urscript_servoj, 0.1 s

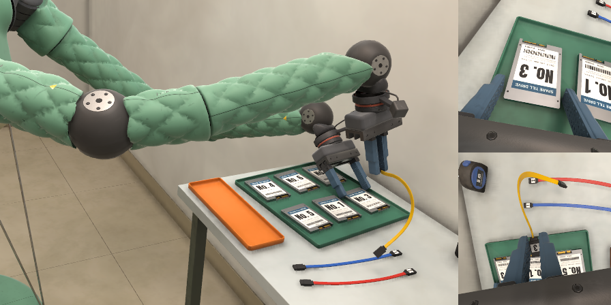R joints 84 10 -66 52 -123 92 -104, 1086 -34 190, 29 -5 -95, -61 -78 -15, 13. L joints 46 22 -26 77 -127 62 -20, 1053 185 20, 62 -49 -62, -62 -78 0, 76. Torso joints 584. Camera 1023 -1119 671, -20 88 -42, 96 26 10
servoj([1.4659, 0.1723, -1.1537, 0.9099, -2.1386, 1.6005, -1.8129]) # right
rq_move(225) # right
servoj([0.8037, 0.3783, -0.4602, 1.3375, -2.2213, 1.0743, -0.3504]) # left
rq_move(79) # left
set_torso([0.584])

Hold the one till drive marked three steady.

rq_move(255) # right
